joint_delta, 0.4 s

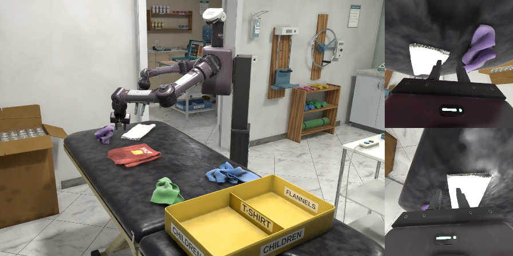R joints 69 30 -77 68 -68 -5 35, 597 -104 925, 12 33 -94, -99 7 -10, 36. L joints 51 47 -54 70 -65 4 24, 595 222 925, 22 -53 -81, 96 27 9, 35. Torso joints 812. Base. Camera -194 2093 1576, 18 -93 -31, -98 -19 2

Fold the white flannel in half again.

R500500500501500499501500 L499501501501500500500500 B500500613
